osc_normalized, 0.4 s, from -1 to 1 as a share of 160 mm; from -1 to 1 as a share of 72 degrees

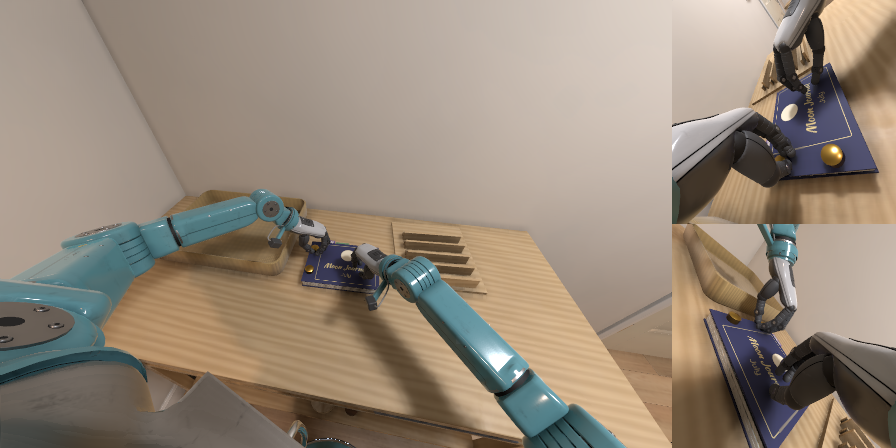R 516 158 43, 18 25 -95, 56 77 31, 15, tips 16 34 123, 21 65 126, 4 65 125. L 515 306 40, 0 -1 -100, -74 67 0, 2, tips 8 -40 121, 22 -52 122, 10 -61 124. Base. Head 28 42. Camera 145 38 559, 66 35 -67, 47 -88 0

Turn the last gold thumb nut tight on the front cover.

[0.000, 0.000, 0.000, 0.000, 0.000, 0.000, 0.14, -0.003, -0.019, 0.001, 0.000, 0.000, 0.000, 0.000, 0.000, 0.000, 0.002, 0.002, 0.111, 0.000, 0.002, -0.003, 1.00, 0.076, -0.023, 0.004, -0.009, 0.068, -0.023, -0.001, 0.005, 0.013, 0.000, 0.000, 0.000, 0.000, 0.000]
